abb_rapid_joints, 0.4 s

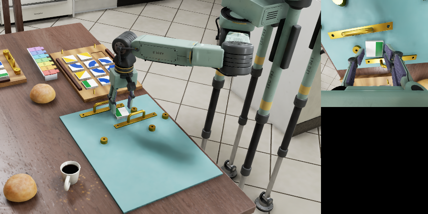R joints -51 108 94 114 75 79 -141, 670 -48 50, 0 0 -100, 99 -16 0, 53. Torso joints 574. Base. Camera 1369 1023 986, -51 -63 -59, -82 57 11
MoveAbsJ [-51.4,108.4,93.8,114.3,74.7,79.4,-141.5], vmax, fine, tool0;
g_MoveTo 53.2;
Set_torso [574.0];
Set_base [0.0,0.0,0.0];

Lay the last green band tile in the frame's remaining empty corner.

MoveAbsJ [-51.0,107.2,95.7,114.6,76.5,78.0,-142.0], vmax, fine, tool0;
Set_base [-0.2,0.1,0.0];
